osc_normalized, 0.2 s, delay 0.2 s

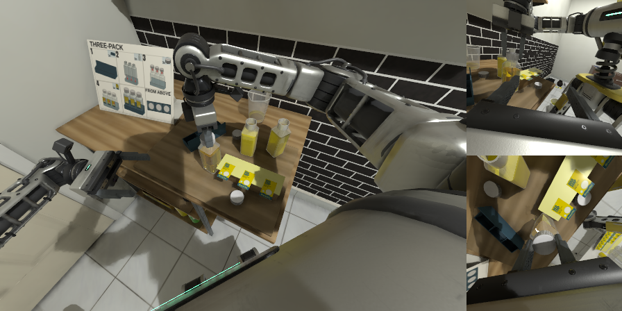R 433 -93 173, 0 0 -100, -99 12 0, 42. L 398 107 157, -43 -90 0, -90 43 0, 95. Base. Head -24 52. Camera 109 -31 499, 56 -25 -79, -41 -91 0

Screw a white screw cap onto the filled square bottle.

[-0.021, 0.071, 0.036, -0.006, -0.010, 0.676, 0.42, 0.000, 0.000, 0.000, 0.000, 0.000, 0.000, -0.73, 0.000, 0.000, 0.000, 0.000, 0.000]
